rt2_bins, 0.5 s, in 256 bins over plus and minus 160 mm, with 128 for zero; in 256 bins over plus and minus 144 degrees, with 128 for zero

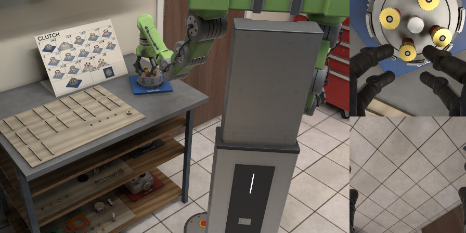R 350 -296 85, 0 0 -100, 0 100 0, 126, tips 18 -74 147, 18 74 147, -18 74 147, -18 -74 147. L 505 462 95, 0 0 -100, -18 -98 0, 32, tips 18 24 147, 18 -24 147, -18 -24 147, -18 24 147. Base. Camera -1206 246 976, 83 3 -55, 6 -100 3

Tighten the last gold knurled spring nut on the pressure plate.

0 128 128 128 128 128 128 0 128 128 128 128 128 128 128 128 128 128 128 128 128 128 128 128 128 128 214 128 122 128 128 133 128 128 134 128 128 123 128 128 128 128
